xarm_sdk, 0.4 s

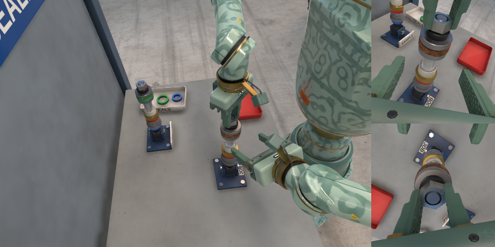R 438 123 1057, 0 0 -100, 77 64 -1, 29. L 411 198 1030, 30 -86 -43, -95 -33 0, 74. Base. Camera 564 537 1562, -1 -65 -76, -98 15 -12
right.set_servo_cartesian([437.9, 123.3, 1057.4, -179.7, 0.0, 129.7])
right.set_gripper_position(225)
left.set_servo_cartesian([410.7, 198.3, 1029.8, -179.6, -64.8, -71.3])
left.set_gripper_position(572)
base.move(0.0, 0.0, 0.0)

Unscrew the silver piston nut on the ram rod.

right.set_servo_cartesian([437.5, 123.6, 1058.0, -180.1, -0.7, 182.2])
right.set_gripper_position(151)
left.set_servo_cartesian([410.6, 198.1, 1030.1, -179.8, -64.8, -71.1])
